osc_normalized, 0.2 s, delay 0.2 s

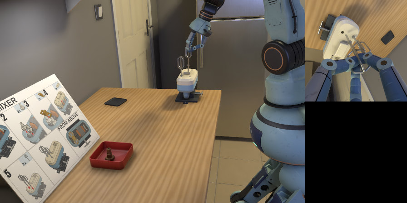R 286 -317 260, 42 -9 -91, 89 -16 42, 0, tips 0 -1 142, 7 3 145, -7 2 145. Base. Camera 327 1018 550, 10 -92 -37, -99 -8 -7

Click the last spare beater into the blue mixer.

[-0.003, 0.000, -0.017, -0.002, 0.051, -0.011, 0.77, 0.000, 0.000, 0.000, 0.000, 0.000, 0.000, 0.000, 0.000, 0.000, 0.000, 0.000, 0.000]
